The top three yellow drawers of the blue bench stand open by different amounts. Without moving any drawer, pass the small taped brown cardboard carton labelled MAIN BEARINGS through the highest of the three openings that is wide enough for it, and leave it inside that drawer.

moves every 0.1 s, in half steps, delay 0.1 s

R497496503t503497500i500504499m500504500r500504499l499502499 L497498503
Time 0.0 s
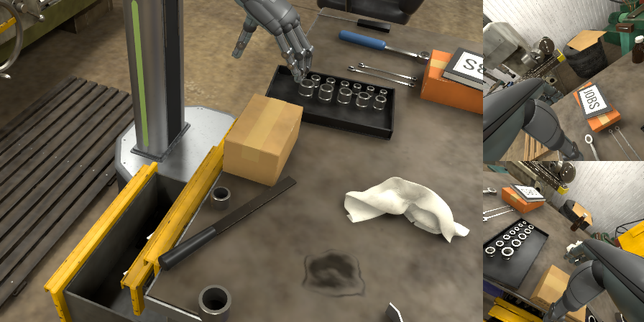C542 R523620457500600500593500464114t518487647i525624648m505625649r485625645l467623622e418543443 L631575535500600500407500536114t518513647i525376648m505376649r485375645l467377622e576587588

Rt501487495i501509497m500510499r499511497l497505497
Rt501483493m500510499l496505497
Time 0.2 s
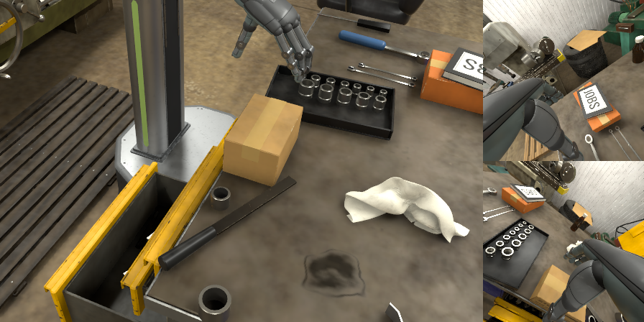C542 R523620457500600500593500464114t519486647i525625648m505627649r485627644l466624622e418543443 L631575535500600500407500536114t518513647i525376648m505376649r485375645l467377622e576587588

Ri501508496l497505497
Ri501512494l498505497 L499498504
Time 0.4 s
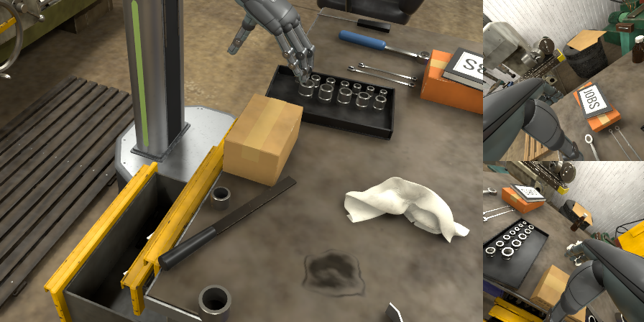C542 R523619457500600500593500464114t519474642i526632645m505634648r484635642l463627620e419543443 L631575535500600500407500536114t518513647i525376648m505376649r485375645l467377622e576587588

Ri501511495l498505497
Rl498505496
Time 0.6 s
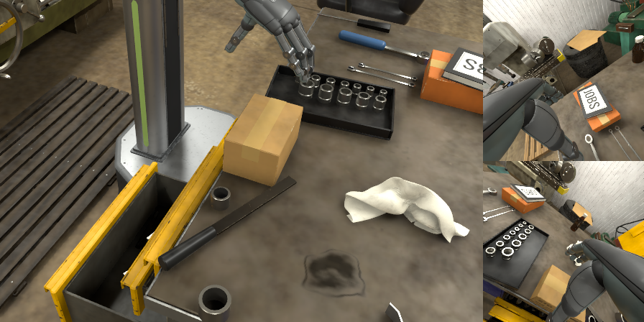C542 R523619457500600500593500464114t519470640i526639642m505635648r484636642l462630618e419543443 L631575535500600500407500536114t518513647i525376648m505376649r485375645l467377622e576587588

Rl498504496
Rl498507494
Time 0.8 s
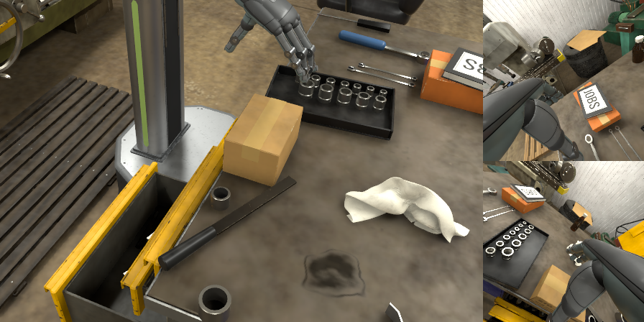C542 R523619457500600500593500464114t519470640i527642640m505635648r484636642l461633616e419543443 L631575535500600500407500536114t518513647i525376648m505376649r485375645l467377622e576587588

hold
hold
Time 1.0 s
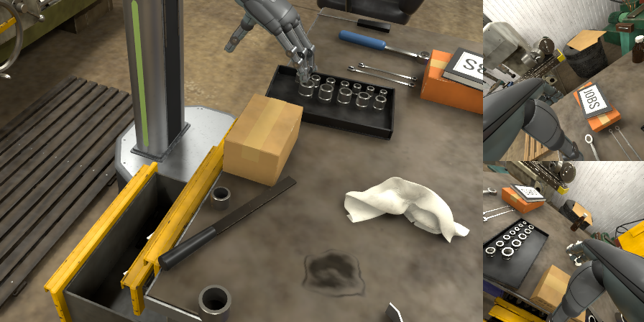C542 R523619457500600500593500464114t519470640i527642641m505635648r484636642l460637612e419543443 L631575535500600500407500536114t518513647i525376648m505376649r485375645l467377622e576587589

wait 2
R496496504
R496494504
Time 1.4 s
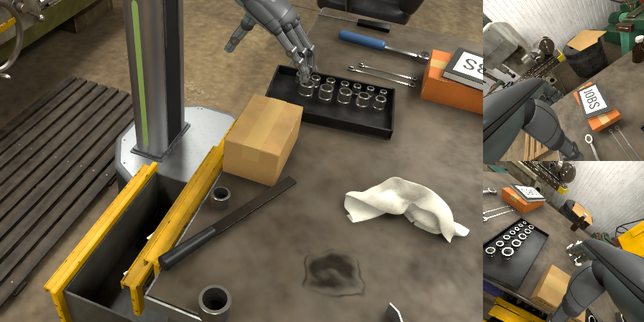C542 R523619457500600500593500464114t519470640i527641641m505635648r484636642l459639610e419543443 L631575535500600500407500536114t518513647i525376648m505376649r485375645l467377622e576587589

hold
hold
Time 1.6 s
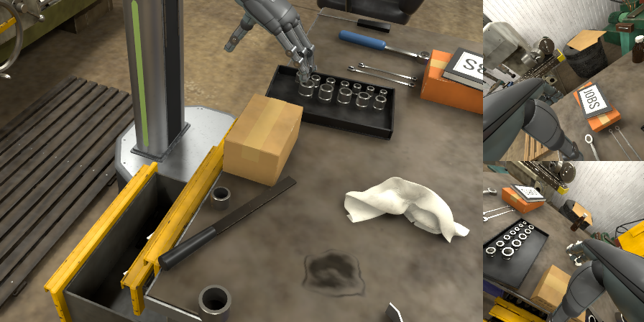C542 R523619457500600500593500464114t519470640i527641641m505635648r484636642l459639610e419542443 L631575535500600500407500536114t518513647i525376648m505376649r485375645l467377622e576587589

hold
R502514494497502500500
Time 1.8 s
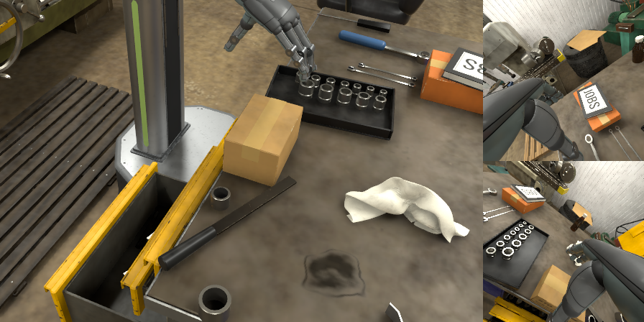C542 R523619457500600500593500464114t519470640i527641641m505635648r484636642l459639610e419541443 L631575535500600500407500536114t518513647i525376648m505376649r485375645l467377622e576587589

R509534484496502502500
R511554464492502506500
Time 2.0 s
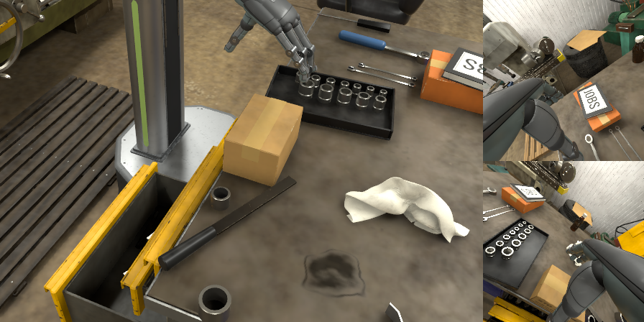C542 R523620457500600500593500464114t519470640i527641641m505635648r484636642l459639610e418543443 L631575535500600500407500536114t518513647i525376648m505376649r485375645l467377622e576587589

R509566439485502516500
R504568423483500522500 L499498501
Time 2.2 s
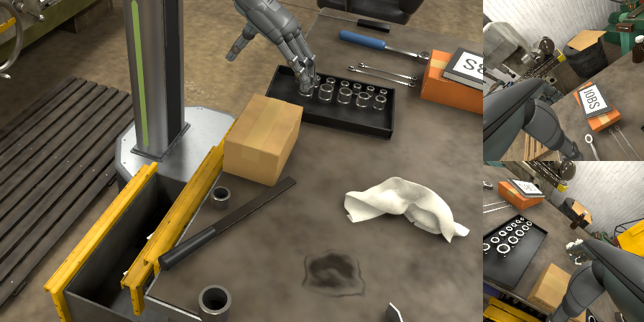C542 R524624454498600498593501463114t519470640i527641641m505635648r484636642l459639610e417555444 L631575535500600500407500536114t518513647i525376648m505376649r485375645l467377622e576587589

R501562421482500527500
R496546438486498522500
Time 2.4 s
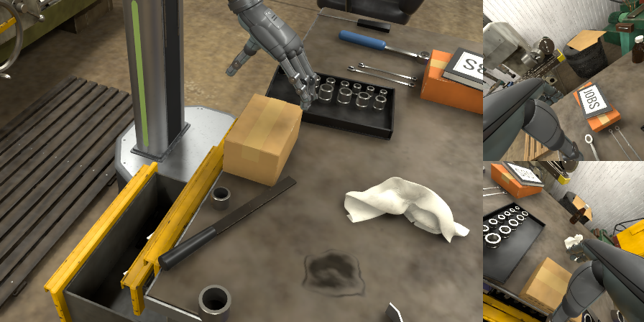C542 R524630447492599493593505463114t519470640i527641641m505635648r484636642l459639610e419568446 L631575535500600500407500536114t518513647i525376648m505376649r485375645l467377622e576587588

R496526462490500515500
hold
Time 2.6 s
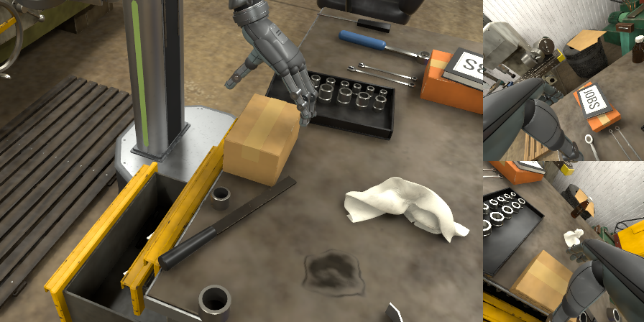C542 R524634441486598490592509463114t519470640i527641641m505635648r484636642l459639610e421577448 L631575535500600500407500536114t518513647i525376648m505376649r485375645l467377622e576587589

hold
hold
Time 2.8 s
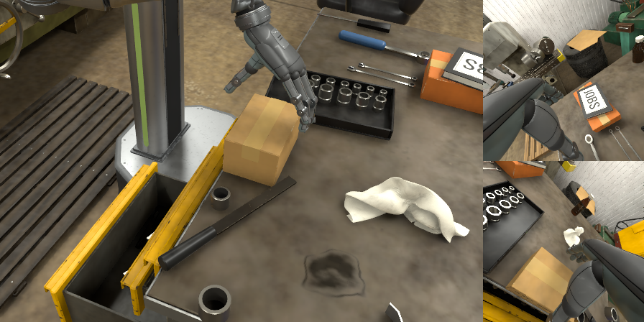C542 R524635440484598488592511463114t519470640i527641641m505635648r484636642l459639610e422579448 L631575535500600500407500536114t518513647i525376648m505376649r485375645l467377622e576587589

R499496501
hold
hold
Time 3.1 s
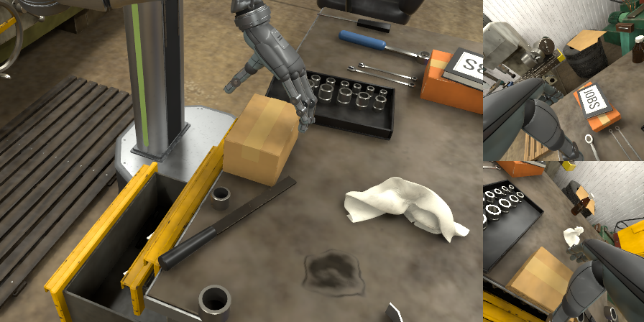C542 R524635440484598488592511462114t519470640i527641641m505635648r484636642l459639610e422580448 L631575535500600500407500536114t518513647i525376648m505376649r485375645l467377622e576587589

hold
R500496503
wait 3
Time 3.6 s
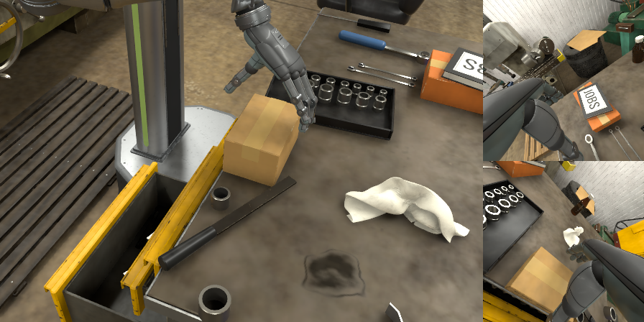C542 R524635440484598488592510462114t519470640i527641641m505635648r484636642l459639610e423580448 L631575535500600500407500536114t518513647i525376648m505376649r485375645l467377622e576587588

R500516500
R500536500
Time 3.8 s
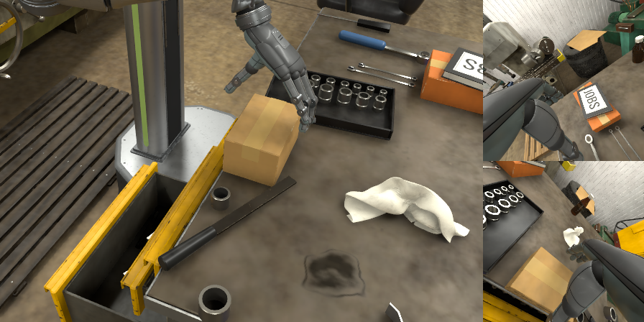C542 R524635440484598488592510462114t519470640i527641641m505635648r484636642l459639610e423580448 L631575535500600500407500536114t518513647i525376648m505376649r485375645l467377622e576587588

R500554500
R499560501
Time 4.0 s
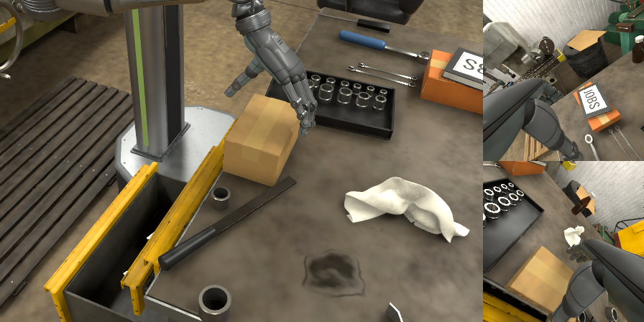C542 R524638440484598488592510462114t519470640i527641641m505635648r484636642l459639610e423583449 L631575535500600500407500536114t518513647i525376648m505376649r485375645l467377622e576587588

R500554503
R500544503
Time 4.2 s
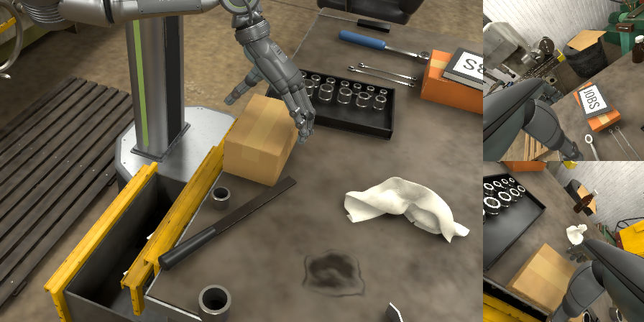C542 R524643439484598488592511462114t519470640i527641641m505635648r484636642l459639610e423588452 L631575535500600500407500536114t518513647i525376648m505376649r485375645l467377622e576587588

R499526504
hold
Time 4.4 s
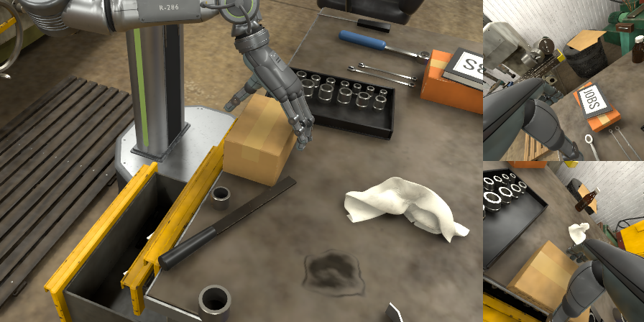C542 R524647439484598488592511462114t519470640i527641641m505635648r484636642l459639610e423593455 L631575535500600500407500536114t518513647i525376648m505376649r485375645l467377622e576587588

hold
hold
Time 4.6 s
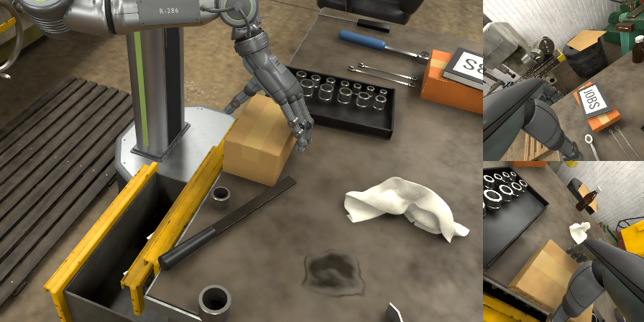C542 R524648440484598488592511462114t519470640i527641641m505635648r484636642l459639610e423595456 L631575535500600500407500536114t518513647i525376648m505376649r485375645l467377622e576587588

R499498501
hold
Rt498519508i498485507m500488501r501488503l505489509
Rt498522508i498478509m500485501r501484503l507481514
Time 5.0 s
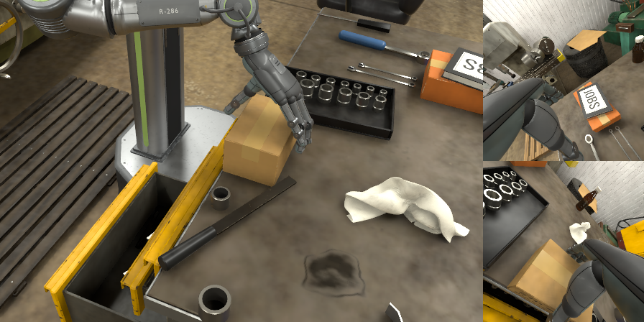C542 R524648439484598488592510462114t519470640i527641641m505635648r484636642l459639610e423595456 L631575535500600500407500536114t518513647i525376648m505376649r485375645l467377622e576587588

hold
Rt500509502
